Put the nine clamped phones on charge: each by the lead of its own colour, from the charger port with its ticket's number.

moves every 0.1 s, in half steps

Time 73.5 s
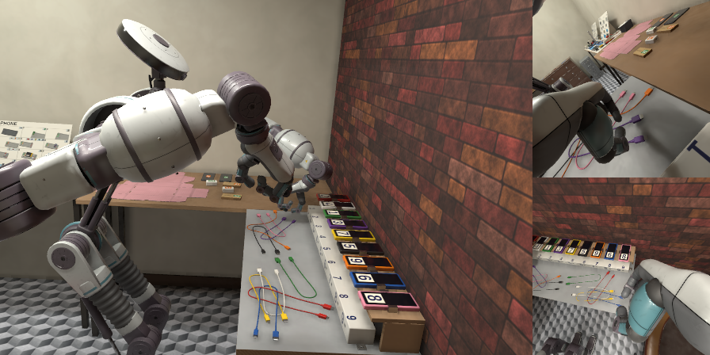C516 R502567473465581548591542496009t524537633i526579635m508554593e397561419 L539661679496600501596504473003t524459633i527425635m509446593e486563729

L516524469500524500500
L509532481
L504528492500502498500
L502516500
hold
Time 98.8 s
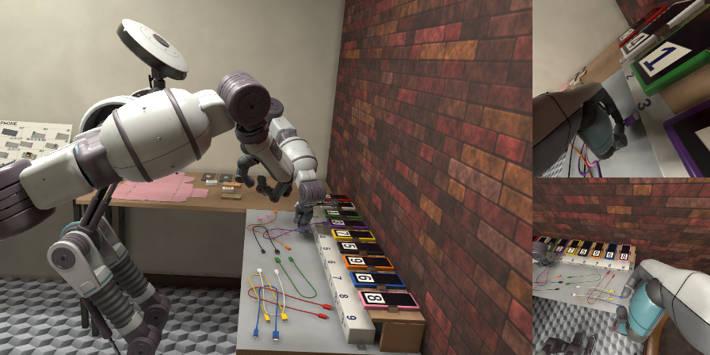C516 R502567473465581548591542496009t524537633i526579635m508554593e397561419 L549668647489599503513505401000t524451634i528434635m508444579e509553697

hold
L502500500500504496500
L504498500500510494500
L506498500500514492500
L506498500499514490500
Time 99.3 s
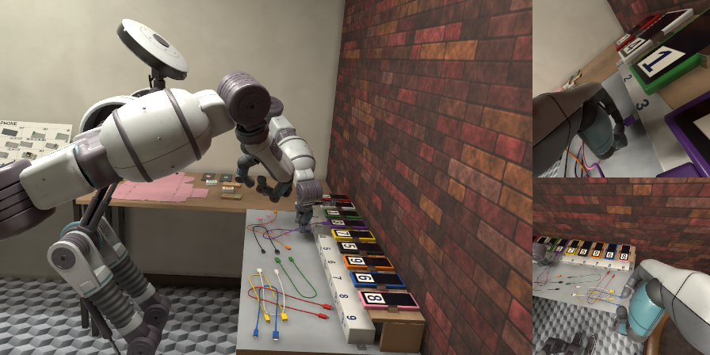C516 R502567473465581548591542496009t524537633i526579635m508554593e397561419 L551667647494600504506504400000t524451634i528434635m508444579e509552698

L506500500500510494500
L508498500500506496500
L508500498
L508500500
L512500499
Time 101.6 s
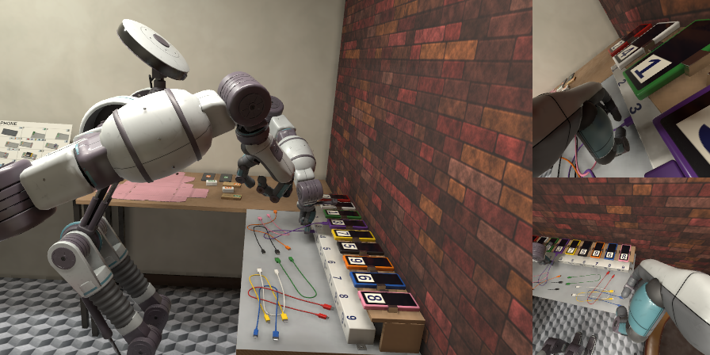C516 R502567473465581548591542496009t524537633i526579635m508554593e397561419 L554667647498600504502504400005t525460633i526422635m508447590e509552698

L478472499i500502500m500499502
L470460500m500499502e491468513
L462446500
L456436496500502502500
L443436483500512502500
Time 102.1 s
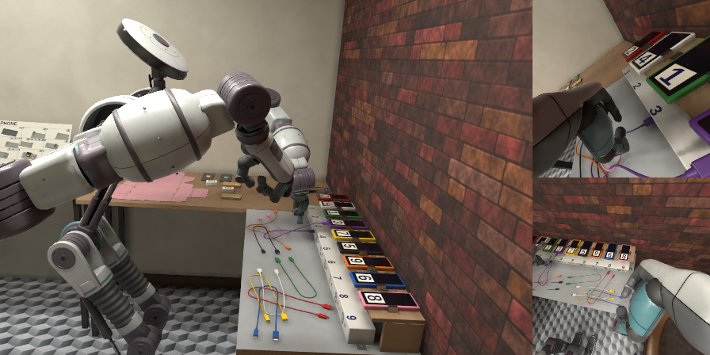C516 R502567473465581548591542496009t524537633i526579635m508554593e397561419 L545655646498600504501504400004t524459633i526424635m508446593e505543703

L438442469500524502500
L448470457500540502500
L461498448498554502500
L471514448498558502500e509488479
L477514451498558500500e507486482
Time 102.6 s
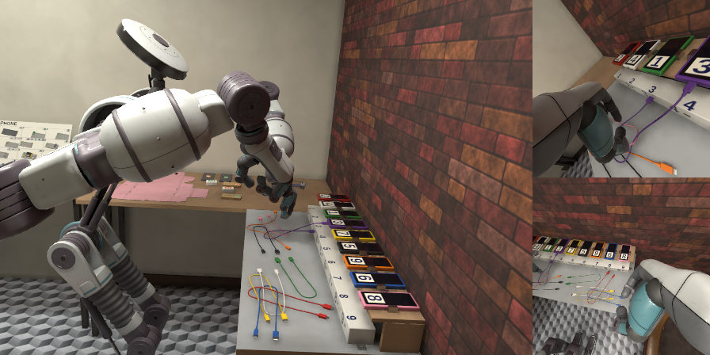C516 R502567473465581548591542496009t524537633i526579635m508554593e397561419 L533648635498600504462503407004t524459633i526424635m508446593e505537702

L477512451496560500500e502488494
L475512453496560500500e500492498
L475516453496558500500e500502504
L477516451496558500500e497528516
L477524453496556500500e497536518
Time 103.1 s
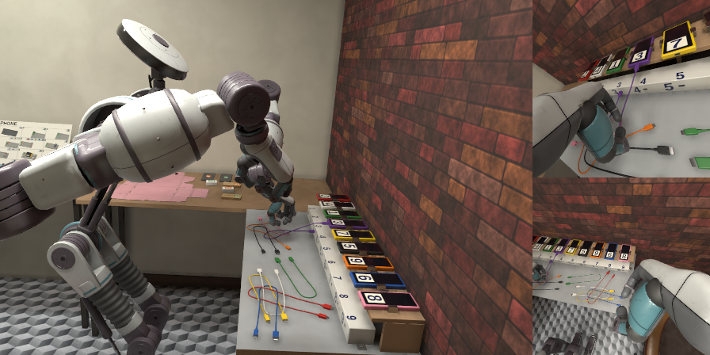C516 R502567473465581548591542496009t524537633i526579635m508554593e397561419 L526652621499600502419501441004t524459633i526424635m508446593e505537701

L480534459496550500500
L484544467496536500500
L491552476496522500500
L495552488498510500500
L500544496
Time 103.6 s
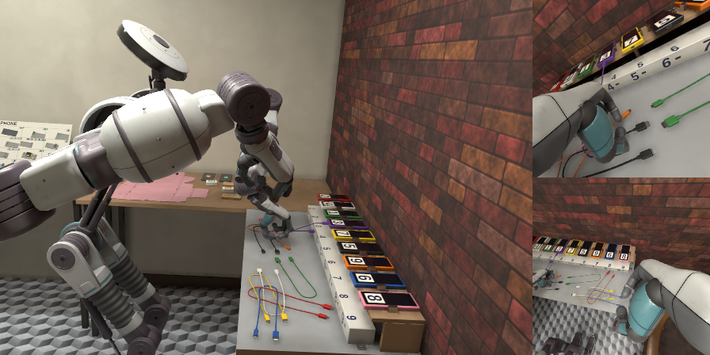C516 R502567473465581548591542496009t524537633i526579635m508554593e397561419 L523664613499600501405500468004t524459633i526424635m508446593e508546699

L500524500
L500508500
L500500500
hold
Re494488500 L500502500
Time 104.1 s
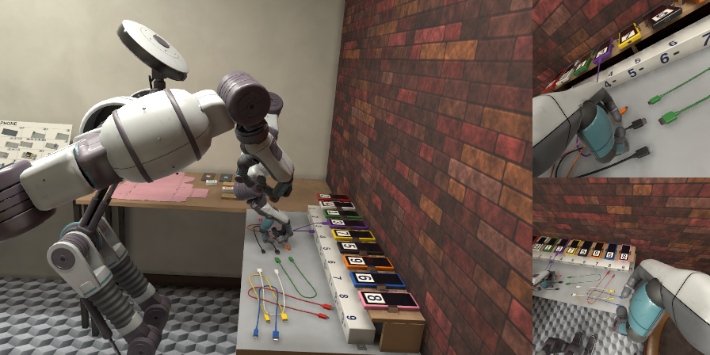C516 R502567473465581548591542496009t524537633i526579635m508554593e397561419 L523667613499600500405500468004t524459633i526424635m508446593e508548699

L504510494500500496500
L505520486500502492500
L499528488
L504518492
L502518498
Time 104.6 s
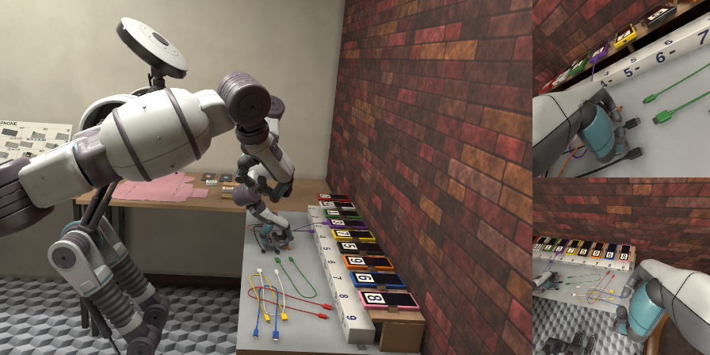C516 R502567473465581548591542496009t524537633i526580635m508554593e396560419 L524671611503600500405503468004t524459633i526424635m508446593e510552695

L500516500
L500508500
L498504500500500498500
hold
hold
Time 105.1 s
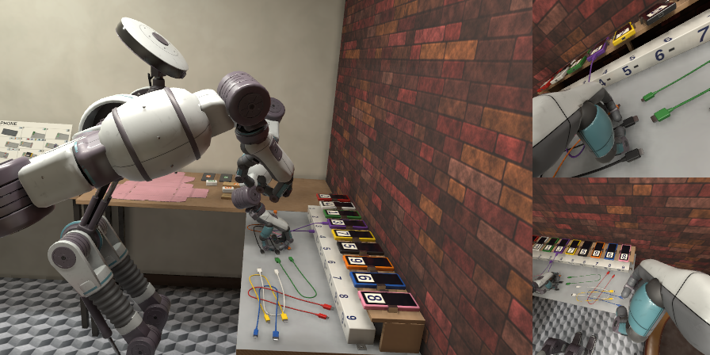C516 R502567473465581548591542496009t524537633i526580635m508554593e396560419 L524673611504600500405504468003t524459633i526424635m508446593e510554695

L500498500t500499500i500502500
L500496500t500496500i501505500
L500496500
Lt500496500i501505500
Lt500497500i500505500
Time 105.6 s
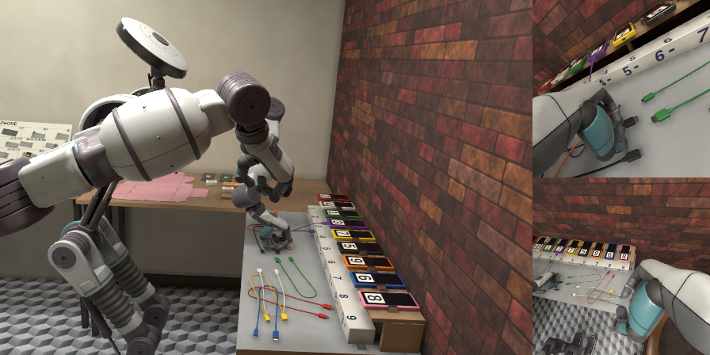C516 R502567473465581548591542496009t524537633i526580635m508554593e396560419 L523673611504600500405503468000t524455633i527429635m508446593e510553695

Lt500497500i500505500
Lt500497500i500504500
Lt500496500
Lt500498498i500503498m500500499
Lt501491495i502509495m500500497
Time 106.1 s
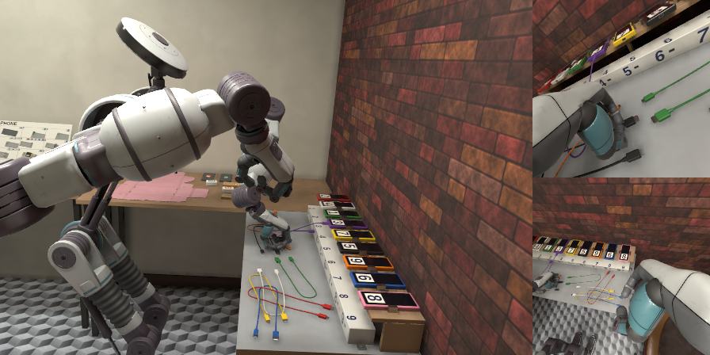C516 R502567473465581548591542496009t524537633i526580635m508554593e396560419 L524673611504600500405504468000t524452634i528433636m509446593e510553695

Lt502486491i503515491m500501496
Lt503483490i504516490m500500496
Lt503482489i504517489m500500496
L500498500t503481489m500500496
L500488500i504517489m500500496
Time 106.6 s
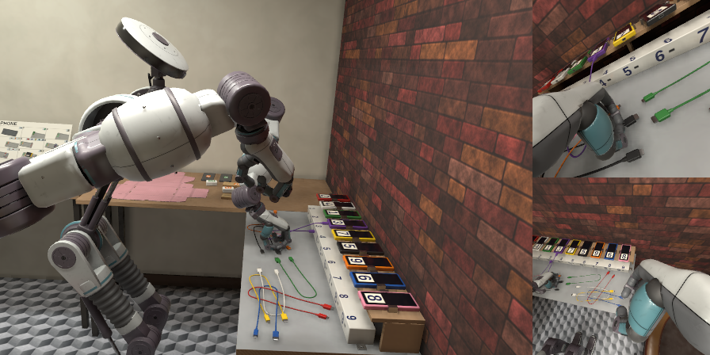C516 R502567473465581548591542496009t524537633i526580635m508554593e396560419 L524673611504600500405503468000t524452633i528435635m509446588e510553695

L500474502t503480488i504518488m500500496
L500460502m500500496
L500450500500496500500t503479487i504519487m500500496
L502440498500476502500m500500496e502464492
L506434494500456504500
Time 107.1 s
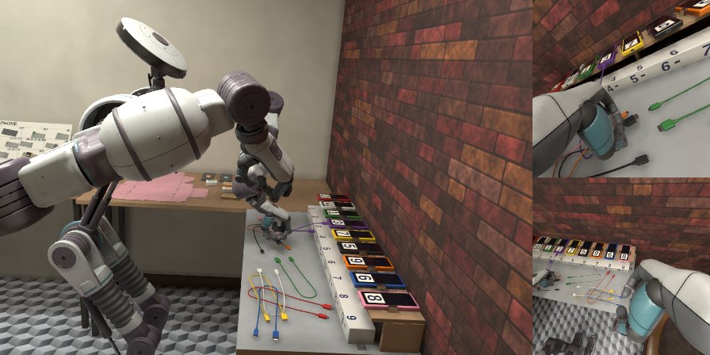C516 R502567473465581548591542496009t524537633i526580635m508554593e396560419 L524661611503600500408503461000t524452634i528435635m509446581e509546696

L509438485502446506500t504476485i505522485m500499498
L515448479502442506500i505522484m500498499
L521458475502440506500
L525466473504440506500t504475484i505522484e523506443
L528476468504442506500e524488427
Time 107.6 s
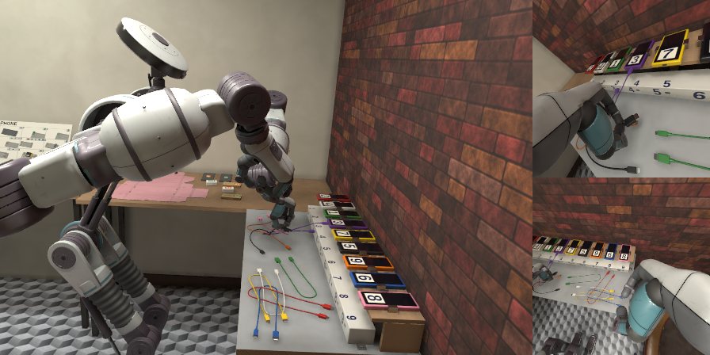C516 R502567473465581548591542496009t524537633i526580635m508554593e396560419 L528648606498600501440500420000t524452634i528435636m509444579e513545685

L532486464504442506500e523476415
L534500462504440506500e521472407
L536510464506440506500e518492419
L534524470506446506500e515524439
L535534478504452504500
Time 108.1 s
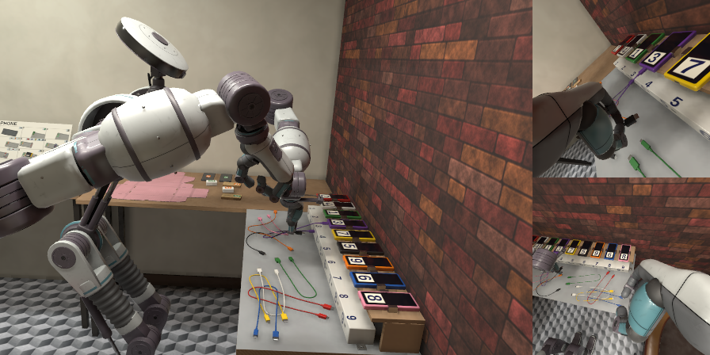C516 R502567473465581548591542496009t524537633i526580635m508554593e396560419 L537648597492600504490503401000t524451634i528435636m509444579e519543665

L533538486502460502500
L530536490502470502500
L528538494502484502500
L528540496
L526542499
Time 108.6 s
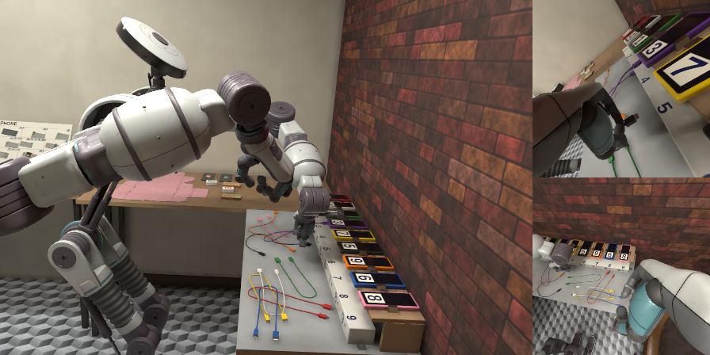C516 R502567473465581548591542496009t524537633i526580635m508554593e396560419 L545659595489599504513505401000t524451634i528435636m509444579e520554657

L526538501
L524536501
L522530501
L512518499
L504506500
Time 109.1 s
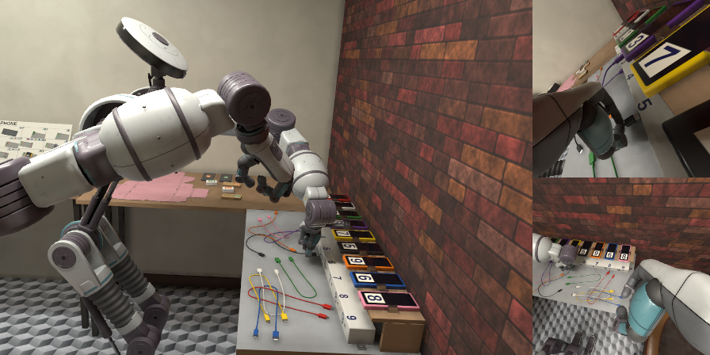C516 R502567473465581548591542496009t524537633i526580635m508554593e396560419 L550668595489599504513505401000t524451634i528435636m509444579e521560654

hold
hold
hold
hold
L502500500500504496500
